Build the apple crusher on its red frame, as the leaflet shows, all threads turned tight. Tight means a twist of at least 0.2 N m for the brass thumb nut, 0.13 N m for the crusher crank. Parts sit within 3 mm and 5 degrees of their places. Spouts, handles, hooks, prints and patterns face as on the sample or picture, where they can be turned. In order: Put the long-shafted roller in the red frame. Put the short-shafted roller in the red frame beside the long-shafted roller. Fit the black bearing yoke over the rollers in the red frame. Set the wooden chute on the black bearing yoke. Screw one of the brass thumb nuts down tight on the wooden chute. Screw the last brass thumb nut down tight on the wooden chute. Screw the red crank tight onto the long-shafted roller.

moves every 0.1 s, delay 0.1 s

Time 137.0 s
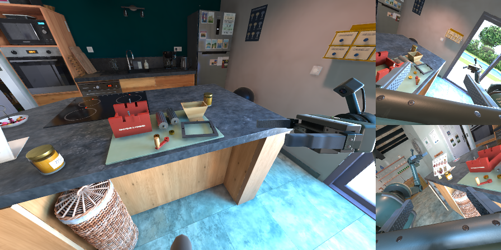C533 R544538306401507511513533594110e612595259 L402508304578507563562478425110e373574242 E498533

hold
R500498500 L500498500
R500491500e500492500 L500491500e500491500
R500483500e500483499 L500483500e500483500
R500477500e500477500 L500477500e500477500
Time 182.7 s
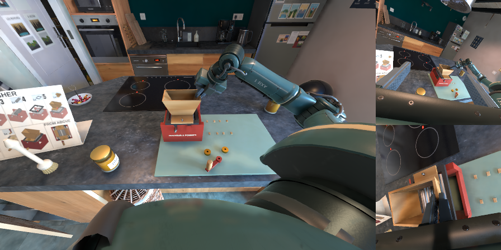C544 R511575374461583541591541503005e595559322 L379505255543507590589478459110e380570187 E472544

hold
hold
hold
hold
R505489495500499499500
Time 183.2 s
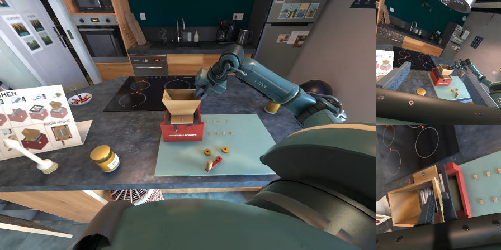C544 R511575374461583541591541503016e595559322 L379505255543507590589478459110e380570187 E472544

R509477490500497497500
R511465487502489492500
R510463487503480487524
R509471485503475484500
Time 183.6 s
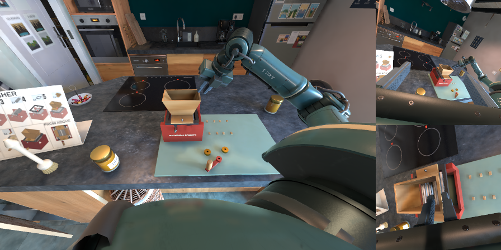C544 R515562369465586537593530519021e594553324 L379505255543507590589478459110e380570187 E472544

R508486482503473483500
R506508477503472483500
R505526473502472484500
R504536470501471485500
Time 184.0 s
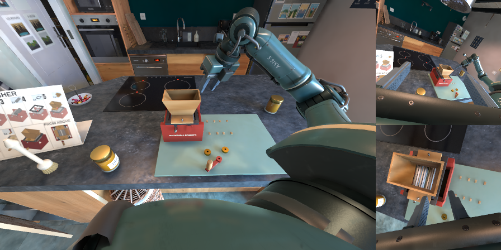C544 R518564359473592529582506557040e595551324 L379505255543507590589478459110e380570187 E472544

R503539470500471486500
R503540470499471487500
R503540469499470487500
R503539469498470488500
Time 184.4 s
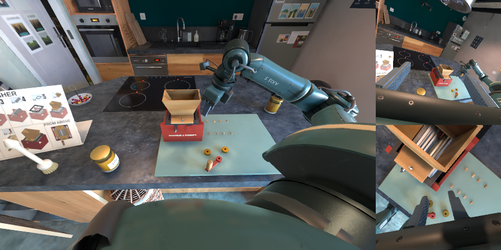C544 R519580346482597519550492586040e598554321 L379505255543507590589478459110e380570187 E472544

R503540470497469489500
R504539473497469490500
R503538477496469490500
R502537483496470491500
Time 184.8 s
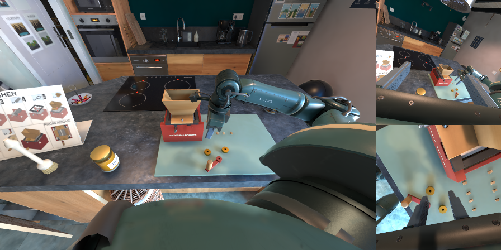C544 R521597334492599508504492600040e599558319 L379505255543507590589478459110e380570187 E472544

R502535488495470493500
R502529493495475494500
R502522496496481496500
R501511498498489498500
